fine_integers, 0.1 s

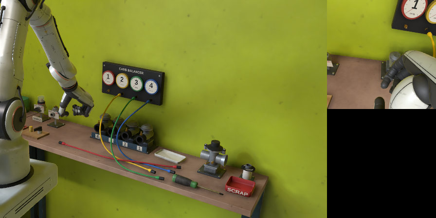R 641 102 137, 8 38 -92, 88 -46 -11, 11, tips 24 44 154, 25 90 156, 9 62 105, -14 57 94, -30 55 84. Base. Camera -766 -673 724, 92 23 -32, 27 -96 7
64145,10216,13702,-24348,-14335,-3821,1108,2447,4351,15424,2458,9022,15641,919,6157,10506,-1426,5698,9401,-3042,5537,8443,0,0,0

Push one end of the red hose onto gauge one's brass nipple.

63587,10838,9380,-23304,-16012,-4097,1108,2417,4362,15425,2419,9037,15610,914,6175,10537,-1435,5702,9361,-3000,5530,8439,3,0,0
